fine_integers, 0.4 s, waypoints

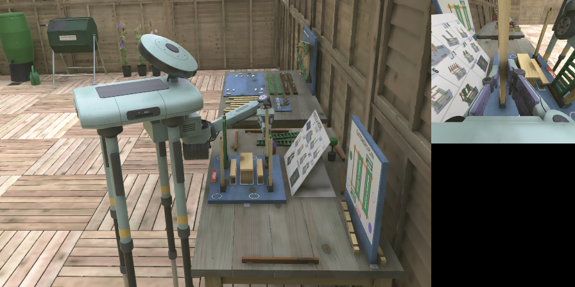R 627 123 185, -40 -89 -24, -91 41 -1, 14. Base. Camera -282 -1649 962, 31 87 -39, 93 -36 -4
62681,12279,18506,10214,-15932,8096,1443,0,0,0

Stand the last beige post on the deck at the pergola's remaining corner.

62876,12078,16163,10402,-16069,7927,0,16,14,-1
